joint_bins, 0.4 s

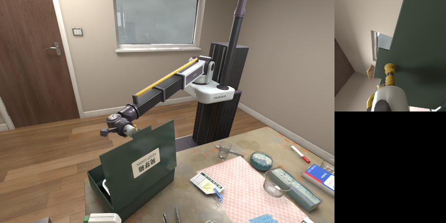R joints -30 83 173 174 102 -81 -38, 692 593 1044, -34 92 19, 40 32 -86, 0. Torso joints 615. Camera 827 1052 1420, -38 -78 -49, -91 41 5

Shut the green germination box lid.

141 111 130 130 174 100 112 255 128
